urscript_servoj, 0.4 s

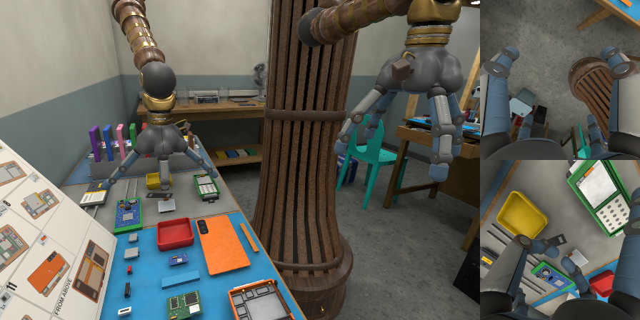R joints 82 68 -133 96 54 -57 14, 446 -508 43, -2 -6 -100, 93 37 -4, 12, tips 0 -16 162, 146 0 157, 0 16 163, -144 0 160. L joints -80 46 89 99 -46 -97 74, 587 16 214, 0 0 -100, 0 -100 0, 195, tips 0 110 179, 110 0 179, 0 -110 179, -110 0 179. Torso joints 610. Base. Camera 1037 -287 362, -93 -1 -37, -2 100 2
servoj([1.4344, 1.1826, -2.3265, 1.6729, 0.9392, -0.9874, 0.2397]) # right
rq_move(239) # right
set_thumb([0.000, -0.016, 0.162]) # right
set_index([0.146, 0.000, 0.157]) # right
set_middle([0.000, 0.016, 0.163]) # right
set_ring([-0.144, 0.000, 0.160]) # right
servoj([-1.3895, 0.7947, 1.5469, 1.7316, -0.8017, -1.7002, 1.2910]) # left
rq_move(0) # left
set_thumb([0.000, 0.110, 0.179]) # left
set_index([0.110, 0.000, 0.179]) # left
set_middle([0.000, -0.110, 0.179]) # left
set_ring([-0.110, 0.000, 0.179]) # left
set_torso([0.610])
set_base([0.000, 0.000, 0.0000])

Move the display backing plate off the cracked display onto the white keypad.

servoj([1.5571, 1.1390, -2.4521, 1.8905, 0.6360, -1.0767, 0.4870]) # right
set_thumb([0.000, -0.015, 0.163]) # right
set_middle([0.000, 0.016, 0.162]) # right
set_ring([-0.146, 0.000, 0.157]) # right
servoj([-1.3891, 0.7946, 1.5468, 1.7300, -0.8015, -1.6989, 1.2917]) # left
set_base([0.000, 0.000, 0.0001])
